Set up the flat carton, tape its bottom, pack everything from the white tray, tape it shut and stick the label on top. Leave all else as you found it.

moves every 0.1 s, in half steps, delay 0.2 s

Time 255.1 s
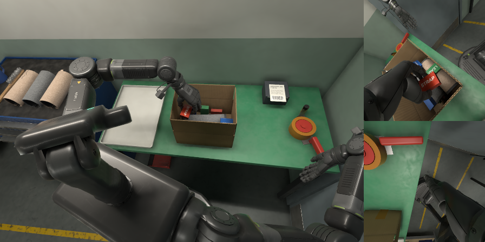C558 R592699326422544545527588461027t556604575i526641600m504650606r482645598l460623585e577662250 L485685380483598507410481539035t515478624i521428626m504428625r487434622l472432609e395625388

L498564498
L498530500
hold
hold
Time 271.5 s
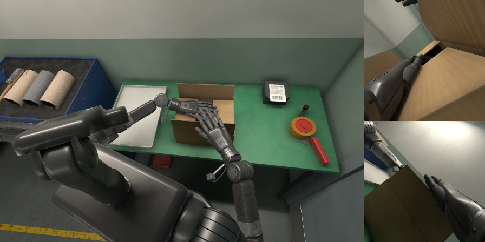C558 R509690354484565574457428554031t556604575i527646594m505653602r482644597l461623585e534702235 L498719389546588493413547514029t553395574i527357597m504346601r482355598l460378585e389690360

R501512504 Lt501500500
R502526512e500500502 Lt502501500m500501501
R504540522500498500500e504502509 Li501501501
R505540538498498500500 Lt502501500
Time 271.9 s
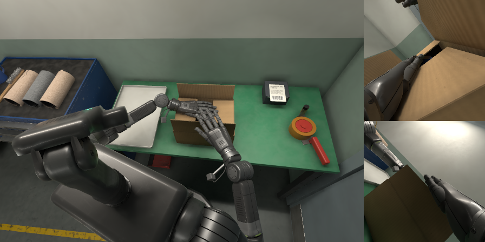C558 R509691355484565574457428554031t556604575i527646594m505653602r482644597l461623585e535702235 L498719389546588493413547514028t553395574i526357597m504347602r482355598l460378585e389690360

R508532553494500501500 Lt502501501
R510524561484500503500i500499501 Lt502501501
R509530557470500504500 Lr501501500
R507534546464500503500i500496505 L494500503500500502500t501500500
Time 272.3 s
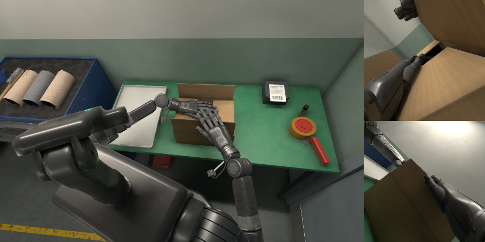C558 R510697361484565574457428554032t556604575i527648592m505653602r482644597l461623585e535703240 L498719389546588493413547514029t555396574i527357597m504347602r482355598l460378585e389690360

R504530530470500504500i500495506l499499501 L487490505501500504500
R503522516480500502500i500495506 L465478511501500508500i500501501r500502502
Ri500494507 L436468516502498510500t498499500r500500501
R500510500l500499501 L412470519501498508500i500499499m500500499
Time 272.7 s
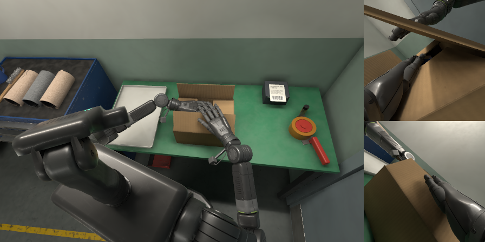C558 R511702370482577561459438566031t556604575i527647593m505653602r482644597l460624584e535705253 L497719390545589493412546514030t557397575i527357597m504347602r483356597l460378585e388690360

Ri500494506 L400478519501500506500t501500500i500499499m500499499r500498499
Ri501494506 L396482520501500506500
Ri501494506 L394484520499500506500
R502510500494500499500i502497504 L395482518500500508500t499500500e422456488
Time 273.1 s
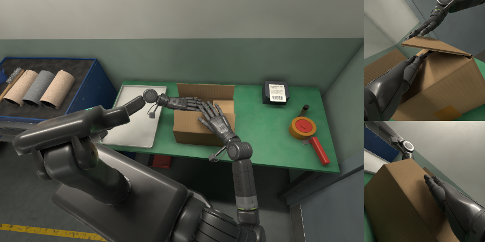C558 R511703370481579558459440569030t556604575i526644595m505653602r482644597l460623585e535705254 L481714393540591494410541513029t556396575i527357597m504347602r483356598l460378585e376685361

R502516502490500500500 L397474516500498508500t498499500
R503528504484500501500l501500500 L404462510500492510500
R505542507474498503500i501494507 L415448502500488512500t499500500
R505552505468498502500i501494507 L435446498500486512500
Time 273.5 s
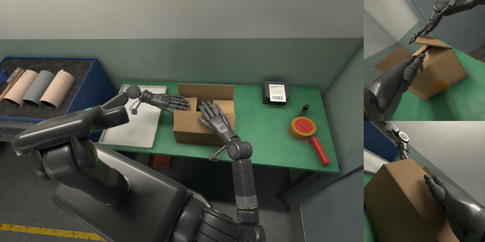C558 R511704371481580557460441570030t556604575i526644595m505653602r482644597l460623585e535705255 L460710397536593495408537513030t558397574i527357597m504346602r483355597l460378585e360676358

R506556499464498503500i502494507l501499501 L455458498500490510500t499500500
R506550491470500502500i503494508 L477476496499494506500
R506538489478500502500i503493508l500499501 L491488498501498504500t500499500
R502518491i503492509l499500500
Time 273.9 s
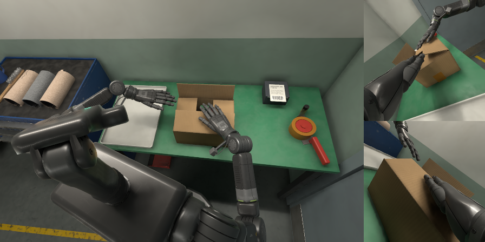C558 R511711372478589541461454580031t556604575i525645594m505653602r482644597l461623585e536704261 L445701397530596498405530505030t556397574i527357597m504346602r483355597l460378585e348665355

R501496494500498498500i502494506l499501500
R499472496513498495500i501494506e494504491 Lt501500500
R497448494526500495500i501495505 Lt499500500
R496432491531500494500i501496504l500500499
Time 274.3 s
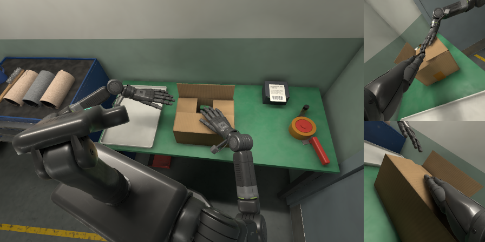C558 R512715371477592533462460583029t556604575i527642598m505653602r482644597l460623585e537703263 L444700397528596499404528504030t557396574i527357597m504346602r483355597l460378585e346663355

R495424487533500494500l500501498
R497432486529500494500
R498448488522500498500i500502499l500502498
R499470492512498498500i499504496
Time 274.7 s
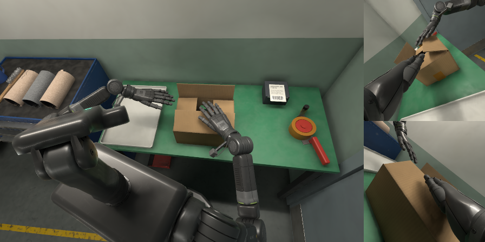C558 R511703371481584550460447574027t556604575i528638602m505653602r482644597l460622587e536704259 L444700397528596499404528505030t556396574i527357597m504346602r483355597l460378585e347663355

Ri499504495
R502496500502500500500i499503497l500501498
hold
Ri500503496
